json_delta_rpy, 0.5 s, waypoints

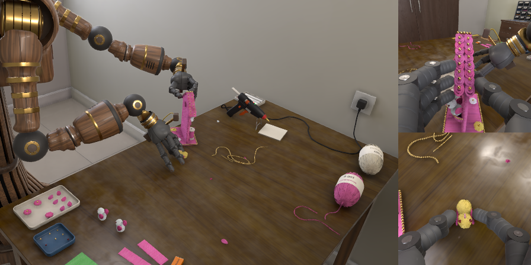R 520 -409 34, 61 -36 -70, -44 -89 7, 20, tips 0 -20 145, 23 96 135, 0 18 146, -23 96 135. L 611 -205 149, -24 -97 -10, -97 24 -2, 25, tips 0 21 145, 23 -20 146, 0 -21 147, -23 -20 146. Camera 69 -1421 814, 39 76 -53, 91 -40 9

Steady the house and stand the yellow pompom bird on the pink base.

{"right": {"position": {"x": -20.3, "y": 3.6, "z": 15.0}, "rotation": {"roll": -5.1, "pitch": 3.8, "yaw": 15.7}, "grip": 0.04, "thumb": {"thumb_x": 0.0, "thumb_y": 1.4, "thumb_z": -0.2}, "index": {"index_x": 0.0, "index_y": -0.2, "index_z": 0.0}, "middle": {"middle_x": 0.0, "middle_y": -3.0, "middle_z": -0.8}, "ring": {"ring_x": 0.0, "ring_y": -0.4, "ring_z": -0.1}}, "left": {"position": {"x": 0.5, "y": 0.0, "z": -0.2}, "rotation": {"roll": 0.1, "pitch": -0.1, "yaw": 0.4}, "grip": 0.18, "thumb": {"thumb_x": 0.0, "thumb_y": -0.7, "thumb_z": -0.1}, "index": {"index_x": 0.0, "index_y": 0.1, "index_z": 0.1}, "middle": {"middle_x": 0.0, "middle_y": 1.2, "middle_z": -1.1}, "ring": {"ring_x": 0.0, "ring_y": 0.1, "ring_z": 0.1}}}
